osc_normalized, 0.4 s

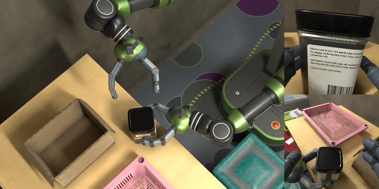R 796 -77 1361, 55 70 -46, 82 -55 13, 101, tips 0 -59 145, 12 58 147, -12 58 146. L 820 -36 1200, 84 -54 0, -54 -84 0, 84, tips 0 51 145, 12 -50 147, -12 -50 147. Camera 1037 377 2421, -21 -37 -91, -73 67 -10

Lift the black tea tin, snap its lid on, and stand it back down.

[0.000, 0.000, 0.000, 0.000, 0.000, 0.000, -0.59, 0.000, 0.000, 0.000, 0.000, 0.000, 0.000, 0.000, 0.000, 0.000, -0.167, 0.104, 0.016, 0.000, 0.000, 0.000, -0.59, 0.000, 0.047, -0.001, 0.000, -0.052, 0.000, 0.000, -0.052, 0.000]
